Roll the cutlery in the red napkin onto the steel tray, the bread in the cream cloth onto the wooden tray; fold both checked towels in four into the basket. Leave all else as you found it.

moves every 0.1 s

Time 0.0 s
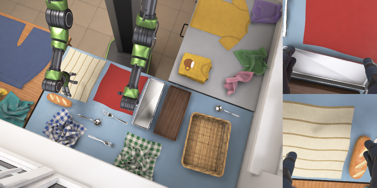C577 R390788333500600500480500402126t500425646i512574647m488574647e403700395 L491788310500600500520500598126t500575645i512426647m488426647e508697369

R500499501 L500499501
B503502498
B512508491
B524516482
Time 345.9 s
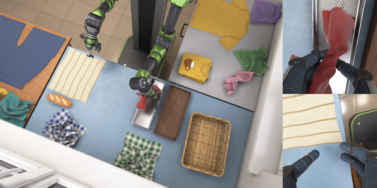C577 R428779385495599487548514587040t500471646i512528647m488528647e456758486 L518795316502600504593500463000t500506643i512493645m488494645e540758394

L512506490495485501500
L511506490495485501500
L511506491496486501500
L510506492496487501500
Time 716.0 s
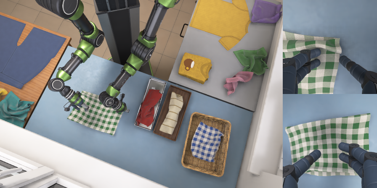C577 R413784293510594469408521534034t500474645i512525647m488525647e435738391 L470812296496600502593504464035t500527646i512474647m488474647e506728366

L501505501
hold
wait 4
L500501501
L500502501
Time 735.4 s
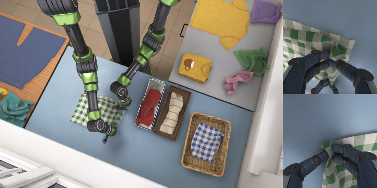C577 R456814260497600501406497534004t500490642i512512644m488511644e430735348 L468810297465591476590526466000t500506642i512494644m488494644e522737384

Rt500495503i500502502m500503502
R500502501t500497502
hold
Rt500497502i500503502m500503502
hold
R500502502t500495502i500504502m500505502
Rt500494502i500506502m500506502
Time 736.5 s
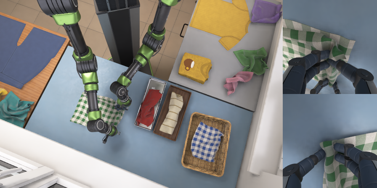C577 R456814260497600501406497534016t500483645i512516646m488517646e430735348 L468810297465591476590526466000t500506642i512494644m488494644e522737384

R500502502t500494501i500506501
Rt500498501i500502501m500501501
R499502502
Rt500506498i500495499m500496499
Rt500512496i500491497m500491497
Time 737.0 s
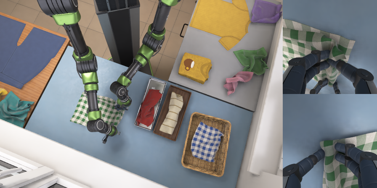C577 R456814260497600501406497534016t500483645i512517646m488516646e430735348 L468810297465591476590526466000t500506642i512494644m488494644e522737384

Rt500515494i500488496m500489496
Rt500517492i500486495m500486495
Rt500513494i500488496m500489496
R500501502t500510496
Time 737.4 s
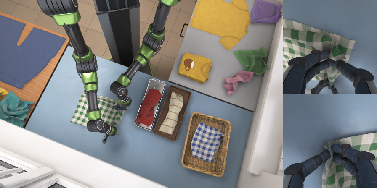C577 R456814260497600501406497534000t500494641i512510644m488510644e430735348 L468810297465591476590526466000t500506642i512494644m488494644e522737384

Rt500508497i500491497m500492497
Rt500506498i500493498m500493498
R500502501t500504499i500494499m500494499
Rt500502500i500496499m500496499
Rt500507498i500493498m500493498
R500502501t500507498
Rt500512495i500489496m500489496
R500501502t500513494i500488495m500488495
Rt500513493i500487494m500487494
R499502502
hold
R499501502i500487495
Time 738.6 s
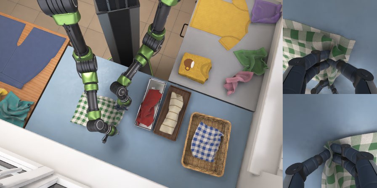C577 R456814260497600501406497534000t500494642i512510645m488509645e430735348 L468810297465591477590526466000t500506642i512494644m488494644e522737384

hold
hold
R500502501
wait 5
R499501502500499497500 L501499500501500499500
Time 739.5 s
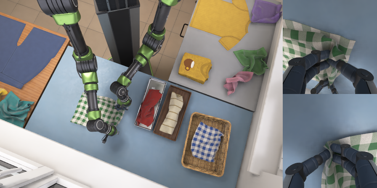C577 R456814260497600501406497534000t500493642i512509645m488509645e430735348 L468810297465591477590526466000t500506642i512494644m488494644e522737384

R499500502501499494500 L501499500501501498500
R499499502501499489500 L501499499502501497500
R499498501501499485500 L502500499503501496500
R498497501501499482500 L502499500504501496500
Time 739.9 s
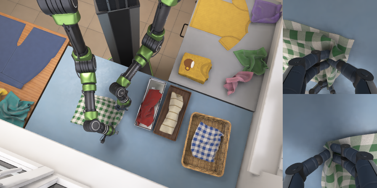C577 R455814260508600502406507533000t500493642i512509645m488509645e429735348 L468810297468592479591524466000t500506642i512494644m488494644e521737383

R498496501500499481500 L503500500504501495500
R499495501500499481500 L503499500504502494500
R499495500500499481500 L503500499505502493500
R500496500500499482500m500488495 L503500499506502492500
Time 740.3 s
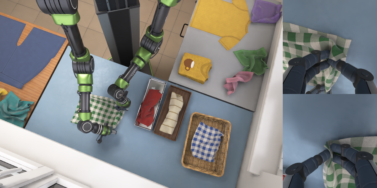C577 R455813260528596503409526532000t500494642i512509645m488509645e426734346 L469810297474595484592520465000t500506642i512494644m488494644e519736380

R500496500500499483500 L503500498507502491500
R500497500500498484500 L503500498508502490500
R500497500500498485500 L503500498508501489500
R501497500499498488500 L504501499508501489500
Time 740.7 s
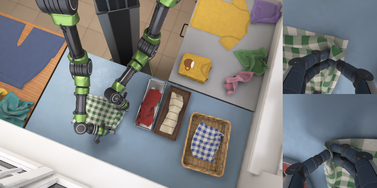C577 R456812260544590504414541530000t500494642i512509645m488508645e423733342 L470810296484598493593513465000t500506642i512494644m488494644e514733374

R501497500499499490500 L504502499507501490500
L504502499506501492500
L504503500505501493500
L504502500504501494500
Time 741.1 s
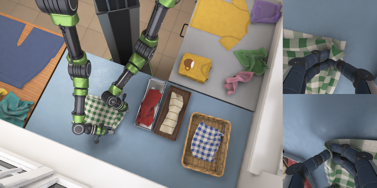C577 R456811260550587503417547529000t500494642i512509645m488508645e422732340 L471811295493600499593506465000t500506642i512494644m488494644e510730369

L503502500503501496500
Lt500491496i500507497m500507497
R500499501 L500500501501500499500t500502500i500498500m500498500
Lt500509503i500492502m500493502
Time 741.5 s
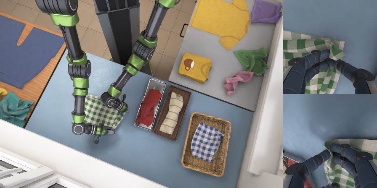C577 R456811260550586503417547529000t500494642i512509645m488508645e422732340 L472812295496600502593504464000t500507642i512493645m488492645e508729367

Lt500511503i500490502m500491502
L499499502t500512503i500490502m500490502
Lt500507501i500494501m500494501
L499499502t500505500i500495500m500495500
